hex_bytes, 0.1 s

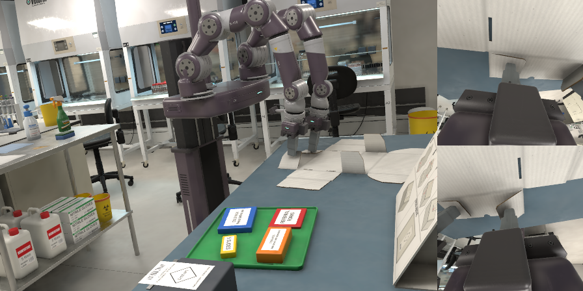R 199 406 1457, -12 97 22, -59 11 -80, 0. L 294 438 1584, -25 97 2, -58 -14 -80, 0. Base. Camera 461, -3 23 97, 99 14 0

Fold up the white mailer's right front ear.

8197E385B800800800FEC800800800800800800FDC800800800
